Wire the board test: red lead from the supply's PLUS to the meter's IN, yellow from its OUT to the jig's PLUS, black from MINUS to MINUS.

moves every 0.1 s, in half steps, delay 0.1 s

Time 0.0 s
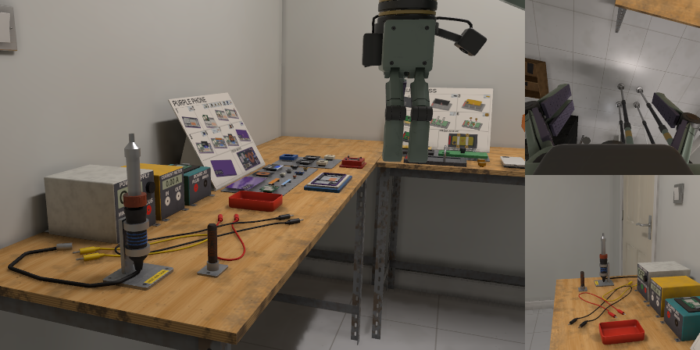C512 R542522397500600500515500599120e614502361

hold
B504499497
B513495491
B525489482
B537484473
B548479465
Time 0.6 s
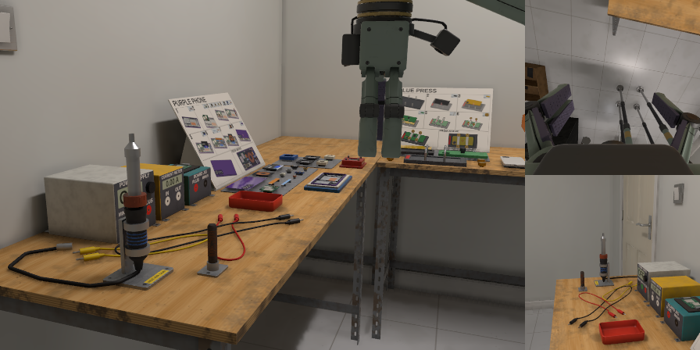C512 R533521409500600500520500598120e603502371

B554477460
B558475457
B559474457
B558474457
B551477462
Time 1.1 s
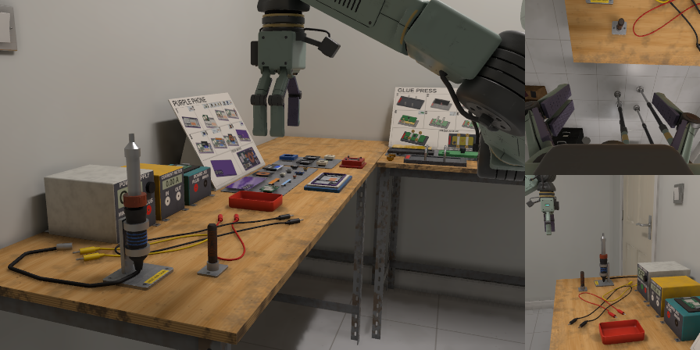C512 R503522454500600500535500594120e567502404

B543481467
B535485474
B523490483
B510496493
hold
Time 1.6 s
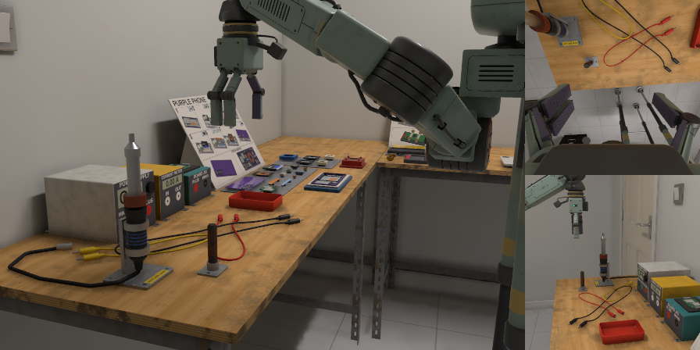C512 R491522479500600499542500591120e550502425

hold
hold
hold
hold
hold
R499504505500502500460e503494501
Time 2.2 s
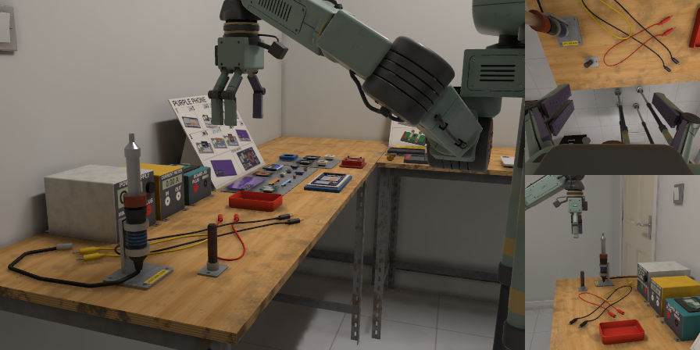C512 R492522478500600500542500591120e551502424

R496510512500508500460e504488502
R492522529501518502460e502480508
R487534548501528502460e497476514
R481548565501540502460e475496520
R477558577502548503460e453522524
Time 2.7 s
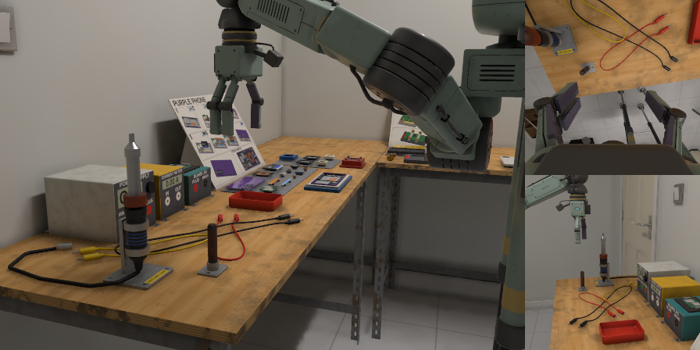C512 R490527485499600500556500583095e549498427

R474564581504550502460e444536527
R476560580504548502460e444534531
R477560582504548502468
R475562583504550502500
R474562584504550502500
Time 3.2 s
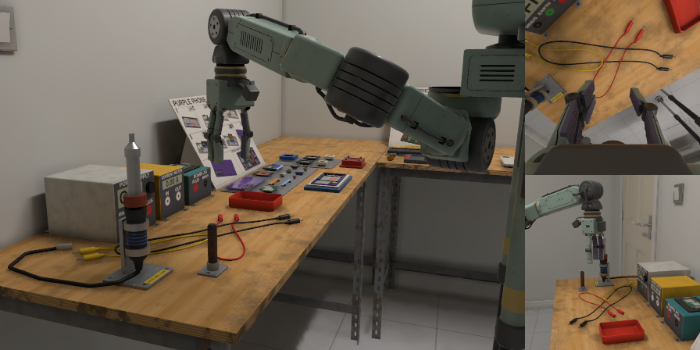C512 R483543507499600503586499551049e534508436

R475562583504550502500e450538544
R476564580504544502500
R478566576504538502500
R482568563504526502500
R486566543501514502500e478534525
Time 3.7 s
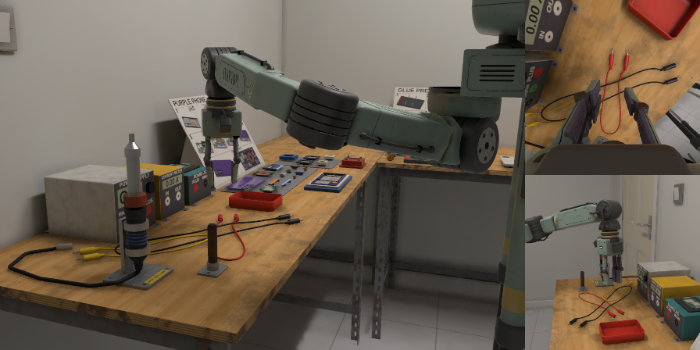C512 R477560528500600506599499513040e522519448

R491558524501506502500e488522514
R496544509
R499528503
R500514500
R500504500500500500500
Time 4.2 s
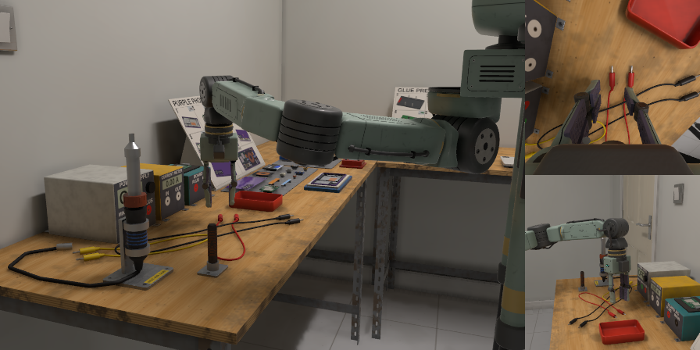C512 R476572532499600507600500509040e520523450

hold
hold
hold
hold
R500508500500500500482
R500518500
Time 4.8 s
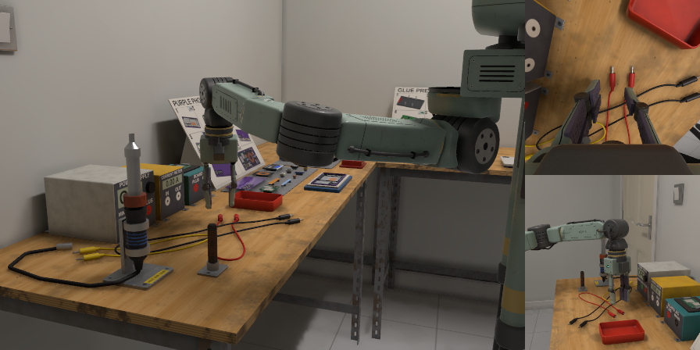C512 R476573532499600507600500509040e520523450

R500534500
R501544502
R501538502
R500526500
hold
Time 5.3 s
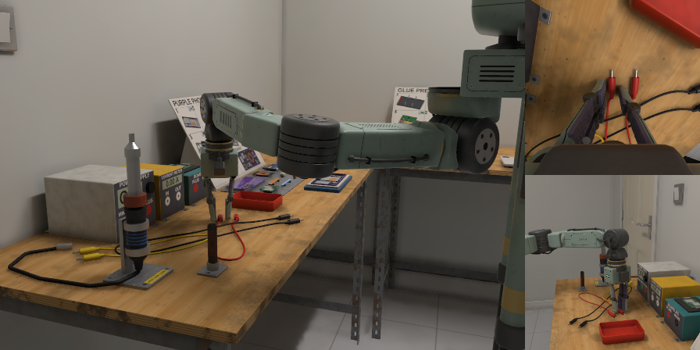C512 R476582533500600507600500509022e520528449

hold
hold
R500500500500498500478
hold
hold
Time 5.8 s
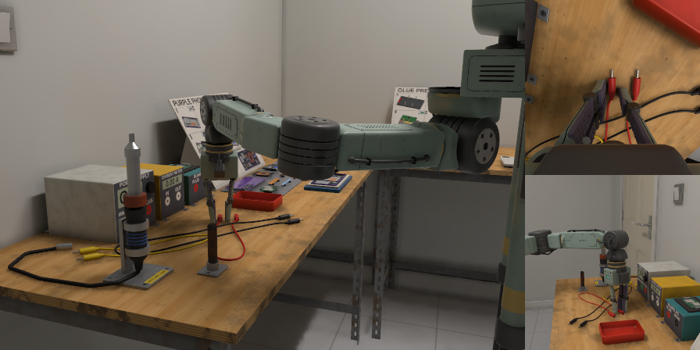C512 R476582532499600507600500509017e520529449

hold
hold
hold
hold
hold
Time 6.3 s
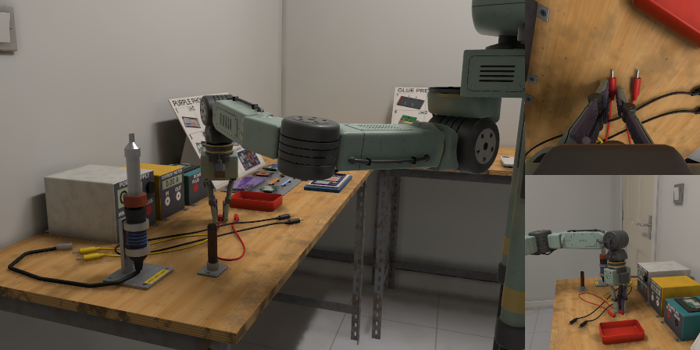C512 R476582532499600507600500509011e520529449

hold
hold
R500492500
R500480500e499486503
R498458497e501474502
R493440492500498500500e503466501
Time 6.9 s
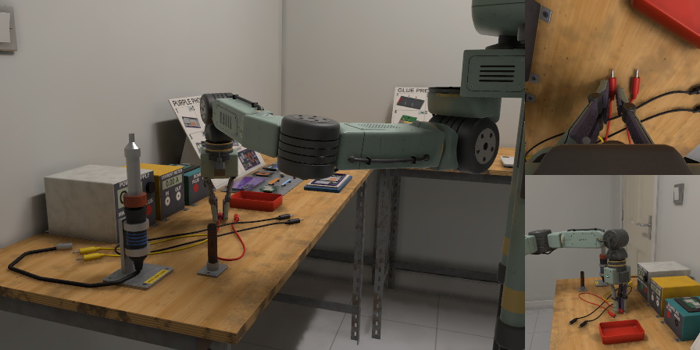C512 R476579532499600507600500509011e520526449

R484438482500486500500e507464496
R472450470500468500500
R460472457500442500500
R453490449500422500500e511486487
R449500447500406500500e512484486
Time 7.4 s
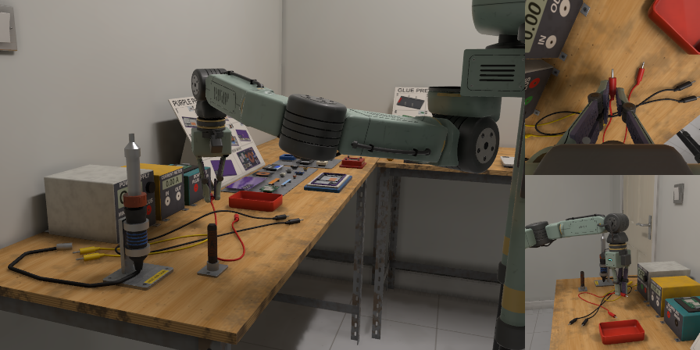C512 R469567525497600507592500539011e522520447

R451504450500404500500e508484493
R452512459498412501500
R455518471498426501500
R463524490500452500500
R473522502501476502500
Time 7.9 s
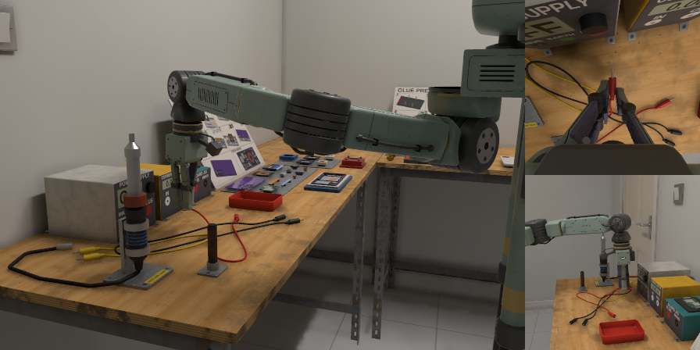C512 R456570515494600503540500592011e522519448

R484516505
R492510502498498501500
hold
R500500500500500500500
hold
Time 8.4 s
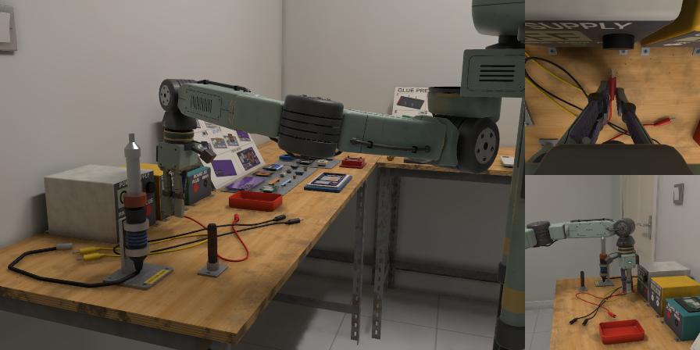C512 R453573515493600502534500594011e521520450

hold
hold
R494500501
R489500505
R475500508
R465500512e484496531
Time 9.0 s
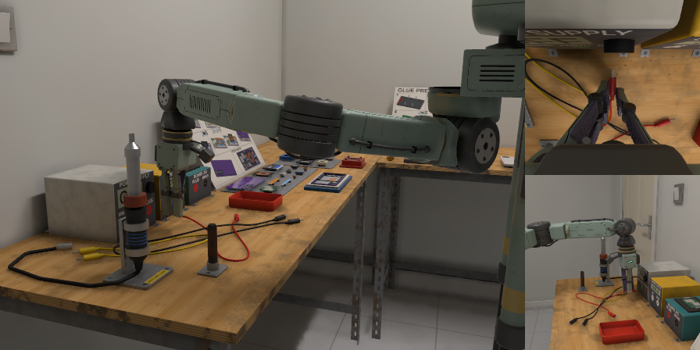C512 R452573516493600502534500594011e519520452

R463500513
R470498511
R479500508
R486500504
hold
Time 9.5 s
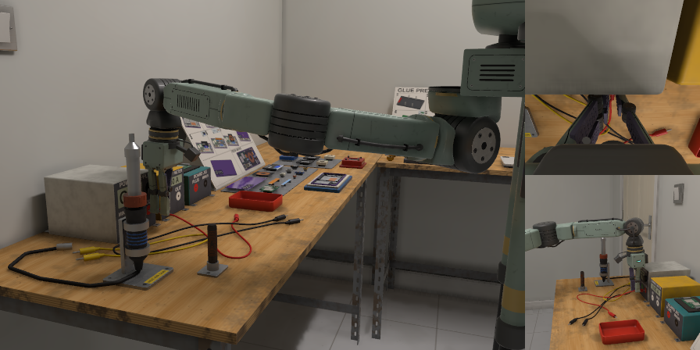C512 R444573518494600502534500594011e516520458

hold
R498500501
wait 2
R492500502
R487500506
R483500506
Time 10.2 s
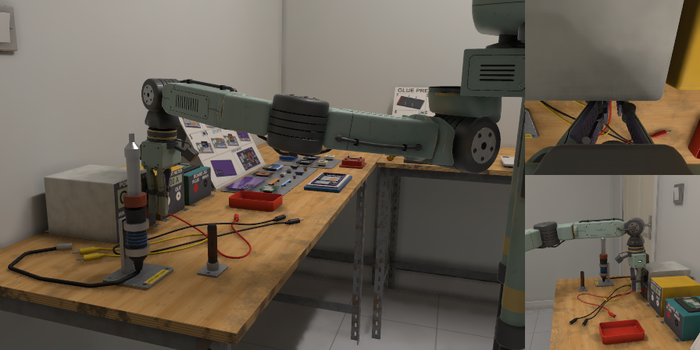C512 R444573519494600502535500594011e516520460

R481500507
R483500506
hold
hold
R497500502
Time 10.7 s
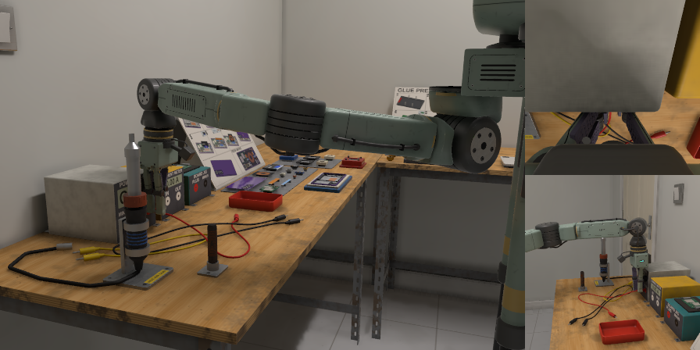C512 R442573519495600502535500594011e515521461

R502500499
hold
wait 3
R502498499
R503498498
hold
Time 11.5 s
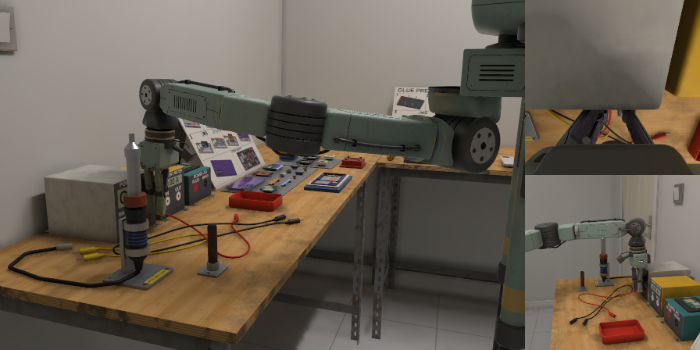C512 R442573519493600502534500594011e515521460

hold
R503498498500500500515
hold
hold
hold
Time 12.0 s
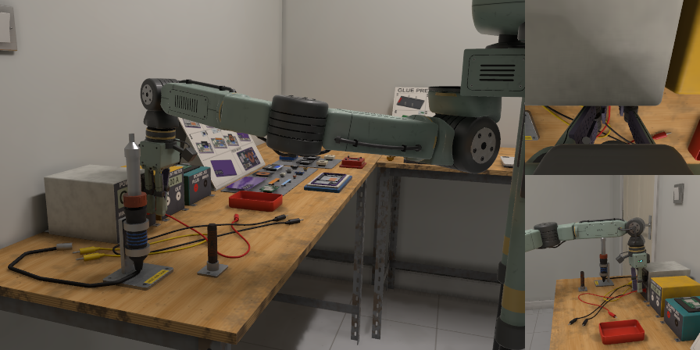C512 R443573519493600503534500594023e516521459

hold
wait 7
R502494499
R508486498
R522468498e511476487
R537454499500504500514
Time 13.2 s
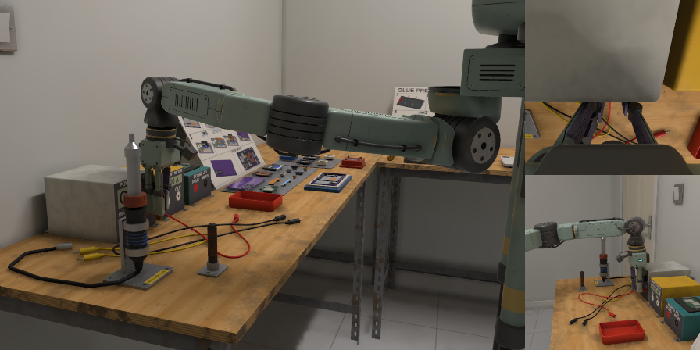C512 R444571519493600502534500594026e517519457

R559454509500518500500
R578466521500538500500
R591482534499564498500e520494467
R598494541499586498500e512504477
R600502545501598497500e507512481
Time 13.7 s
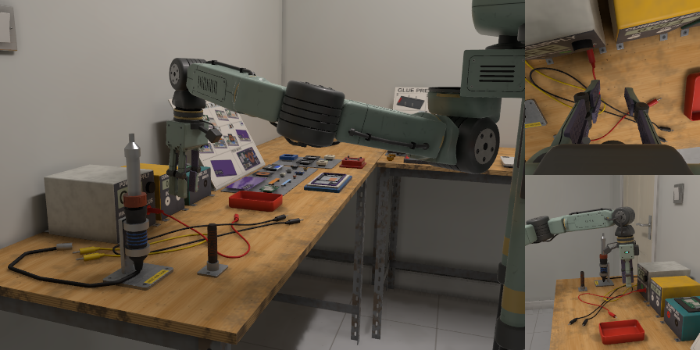C512 R463562523494600504565501576040e522515449

R599508543501600497500e505518485
R583518536501588497500e500522493
R567530530499570498500
R538540517499540498500
R517540509501518497500
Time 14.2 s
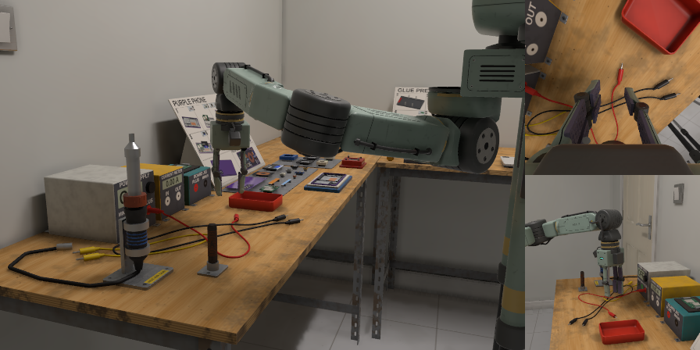C512 R484566533498600507599501512040e522521447

R504530502502506499500
R501516502
R500508500
hold
hold
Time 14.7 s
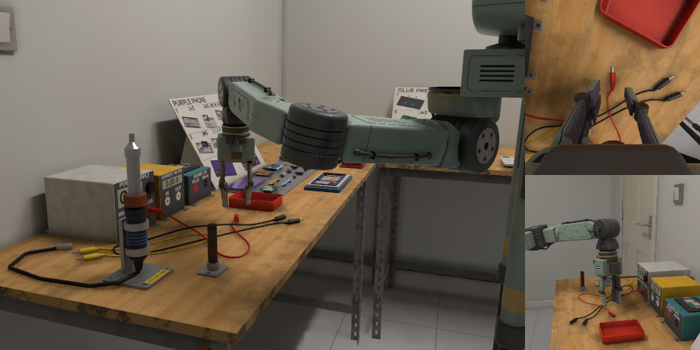C512 R485572533499600507600500508040e522524447

hold
hold
R500506500500500500482
R500518500
R502536499
R502546499e501516497
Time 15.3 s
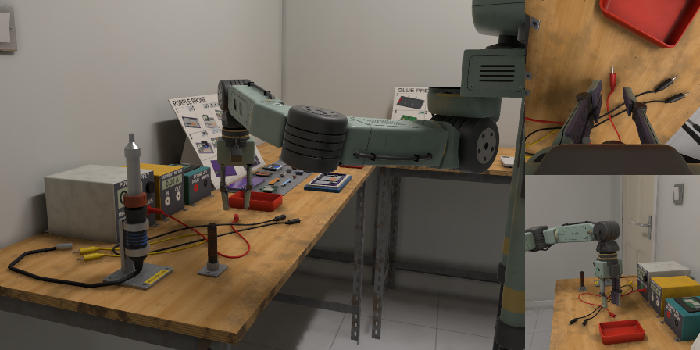C512 R485576533499600507600500508028e522526446

R500540500
R498524501
R500512500
hold
hold
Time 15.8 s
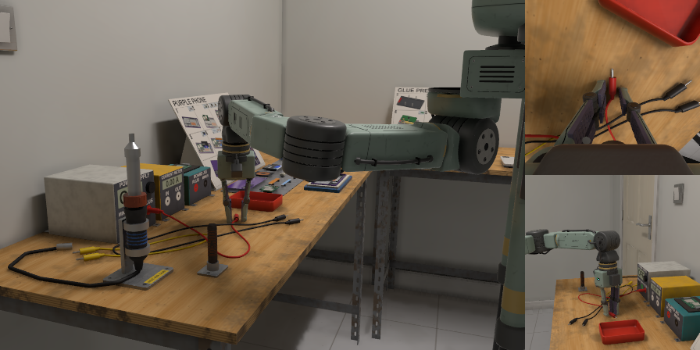C512 R485582533499600507600500508022e522528446

R500498500500500500478
hold
R500500500
hold
hold
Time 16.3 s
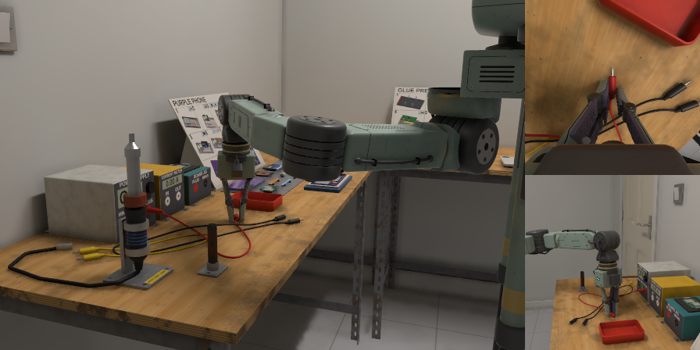C512 R485582533499600507600500508011e522528446

hold
hold
hold
hold
hold
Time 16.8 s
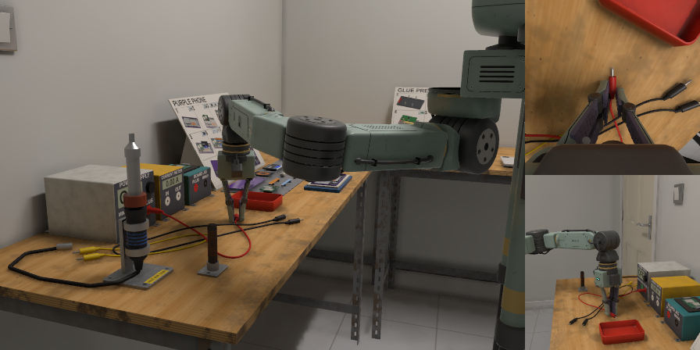C512 R485582533499600507600500508010e522528446

R500492500
R500480500
R497458499
R493440500500498500500
R481438500500484500500
R468452498499466498500e495466515
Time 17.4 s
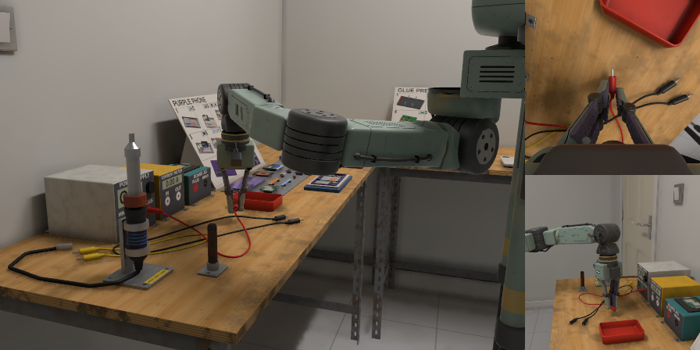C512 R484572533499600507600500509010e522524447

R455472499500440500500e494468518
R448490499500420500500e493478519
R443500499500406500500e492480521
R442502500500402500500e489482525
R445512503499410503500e489488525
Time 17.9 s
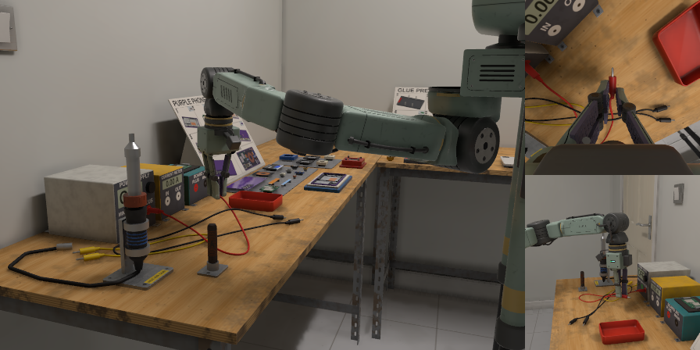C512 R472567533496600505574499567010e519517453

R449518505499424503500
R462524507499452503500
R474522507501476502500
R483516503
R490508503500498500500
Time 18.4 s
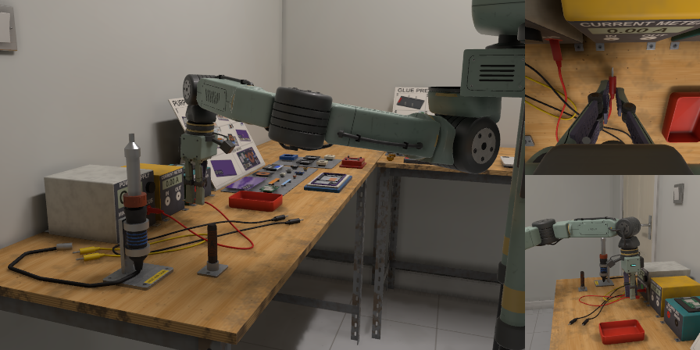C512 R461572534493600502534500594010e516518458

hold
hold
hold
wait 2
R497502502
R490502503
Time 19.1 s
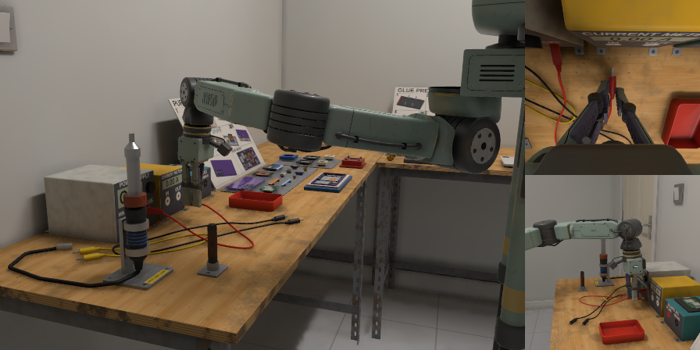C512 R460573534493600502534500594010e516519459

R477502509
R468500512
R465500512
R468500510
R479500508
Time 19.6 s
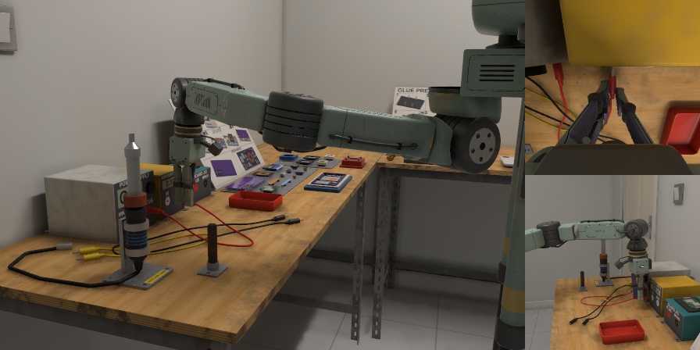C512 R454573537494600502534500594010e513520465

R489500505
Re499496503
hold
hold
hold
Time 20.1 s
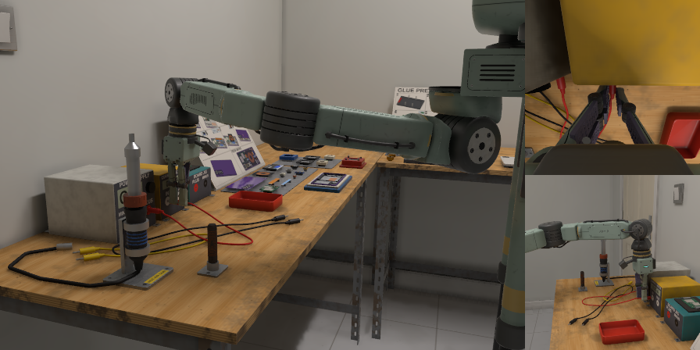C512 R452573538493600502534500594010e513520467

R492500502
R484500505
R481500507
R477500509
R479502508
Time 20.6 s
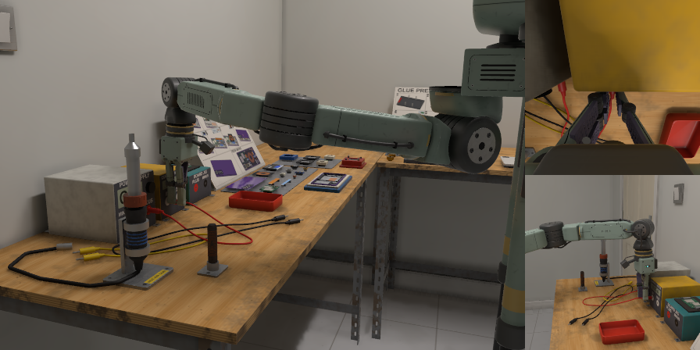C512 R450573538495600502534500594010e512520470

hold
R486502504
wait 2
R494502501
R502502499
R503502498
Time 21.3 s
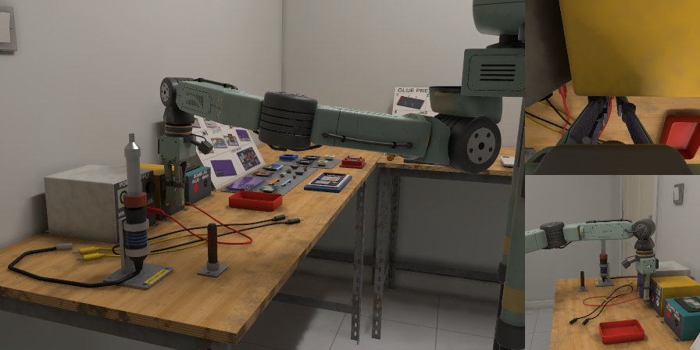C512 R450573538494600502534500594010e512520469

hold
R502500499
hold
R502500499499500498515
hold
hold
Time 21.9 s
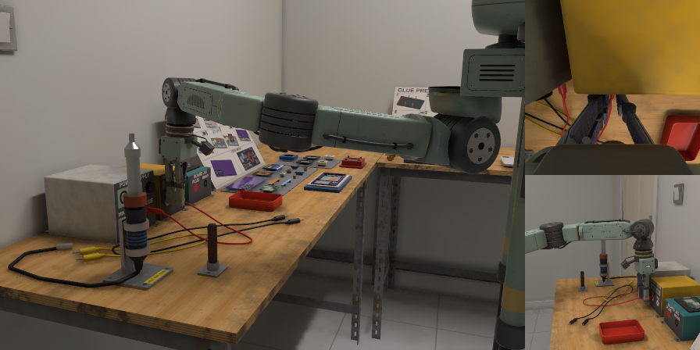C512 R450573538493600502534500594016e512520468

hold
hold
hold
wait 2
R504494500e504490495
R508484498
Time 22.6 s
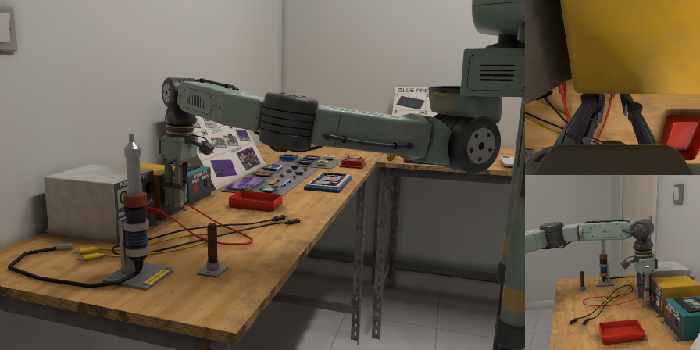C512 R450573538494600502534500594026e513519468

R514466489
R520452476500498500514
R517448450500492500500
R510454428502486499500e528474446
R498468408502474499500e532478441
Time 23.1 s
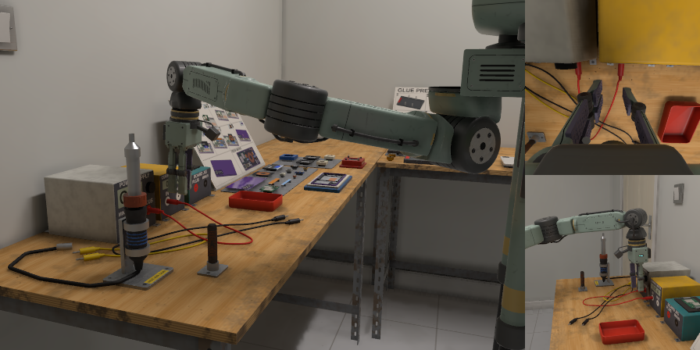C512 R454562528493600502529500596040e517514459

R487478398500464500500e529484447
R476486395499460498500e527490456
R469488395500456500500
R460492400500456500500
R447494401500456500500
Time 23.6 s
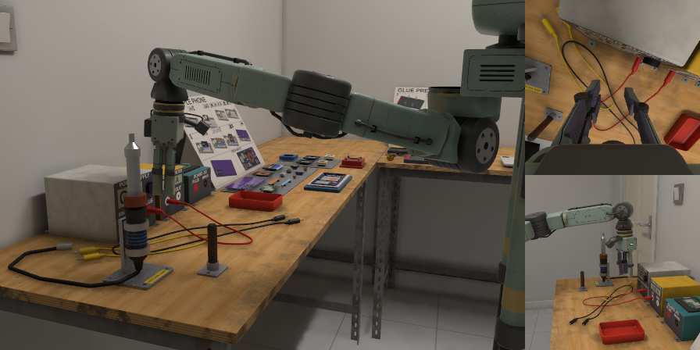C512 R448557502493600500493499600040e523512448

R433502412499456498500e491498517
R425508426497458499500
R413514445498460501500
R405524459499462503500
R414540477498472501500
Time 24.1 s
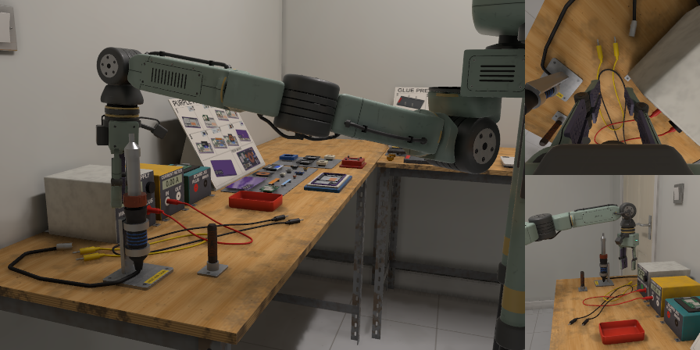C512 R427560484494600498457499590040e516514461

R434550491497484502500
R458550500
R480544502
R492532502
R497518499
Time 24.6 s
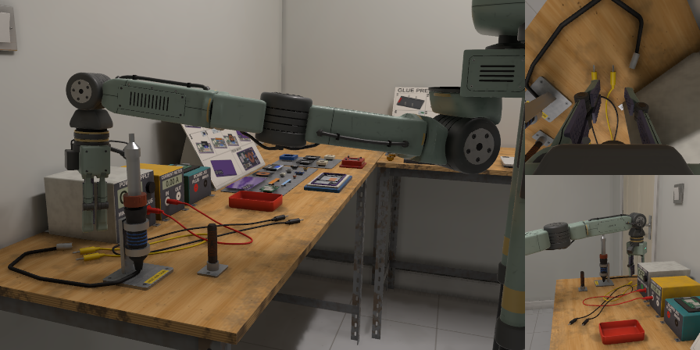C512 R418571482494600497450500587040e511521475

R498506501
hold
hold
hold
hold
R500508500502500496485
